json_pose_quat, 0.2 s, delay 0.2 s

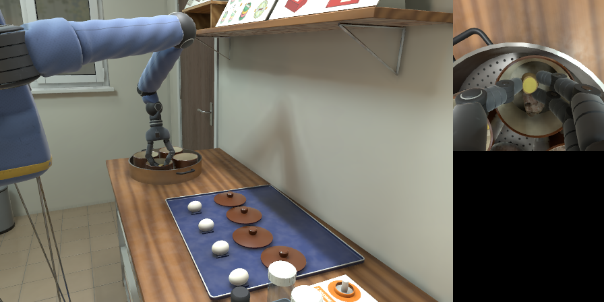R 689 112 77, -5 -25 -97, -83 54 -9, 16, tips 0 -20 176, 15 21 178, -15 17 177. Base. Camera -82 -1188 599, 64 71 -29, 74 -67 2
{"arm": {"position": [0.689, 0.112, 0.077], "rotation": [0.082, 0.468, -0.875, 0.097], "gripper": 0.016, "thumb": [0.000, -0.020, 0.176], "index": [0.015, 0.021, 0.178], "middle": [-0.015, 0.017, 0.177]}, "base": [0.000, 0.000, 0.000]}

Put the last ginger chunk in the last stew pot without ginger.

{"arm": {"position": [0.689, 0.111, 0.077], "gripper": 0.019, "thumb": [0.000, -0.022, 0.176], "index": [0.015, 0.023, 0.178], "middle": [-0.015, 0.019, 0.177]}}
